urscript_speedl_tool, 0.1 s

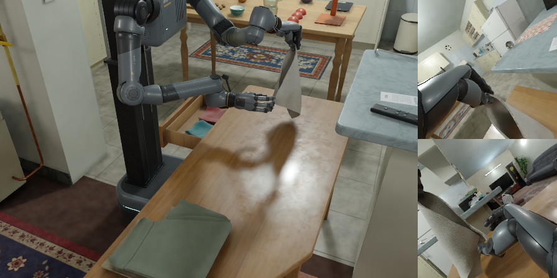R 231 783 1423, 90 17 39, 42 -17 -89, 41, tips 17 18 123, 26 76 124, 6 76 125, -15 76 121. L 331 581 1472, 32 93 20, -78 38 -50, 0, tips 13 -40 124, 24 -52 125, 6 -53 126, -13 -47 121. Base. Camera 1657, -1 57 82, 100 1 0

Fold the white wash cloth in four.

speedl(in_tool([0.004, 0.014, 0.036, -0.03, 0.00, 0.04]), a=5) # right
rq_move(145) # right
set_thumb([0.000, 0.000, 0.000]) # right
set_index([0.000, 0.000, 0.000]) # right
set_middle([0.000, 0.000, 0.000]) # right
set_ring([0.000, 0.000, 0.000]) # right
speedl(in_tool([0.000, 0.000, 0.000, 0.00, 0.00, 0.00]), a=5) # left
rq_move(255) # left
set_thumb([0.000, 0.000, 0.000]) # left
set_index([0.000, 0.000, 0.000]) # left
set_middle([0.000, 0.000, 0.000]) # left
set_ring([0.000, 0.000, 0.000]) # left
set_base([0.000, 0.000, 0.00])
